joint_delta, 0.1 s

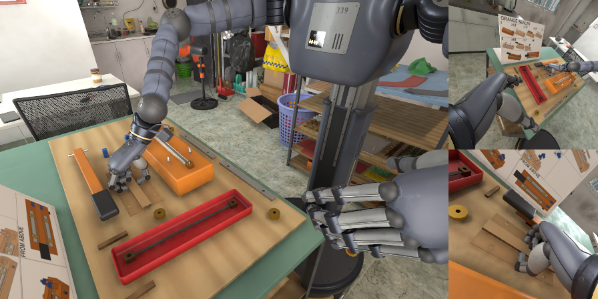R joints 84 29 -119 76 49 -40 78, 660 -177 8, 0 0 -100, 100 -1 0, 13, tips 17 27 106, 18 65 107, 7 44 74, -10 40 66, -22 39 60. L joints 34 50 -7 87 102 -89 20, 517 298 255, -36 -74 -57, -93 31 18, 96, tips 15 12 123, 21 -106 124, 4 -106 125, -13 -107 122, -28 -104 102. Torso joints 728. Base. Camera 766 371 441, -51 -67 -54, -78 63 -3

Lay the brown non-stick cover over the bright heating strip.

R500500500499501500499496t501503500i500498500m500500500r500500500l500501499 L500500500500500500500500 B500500500
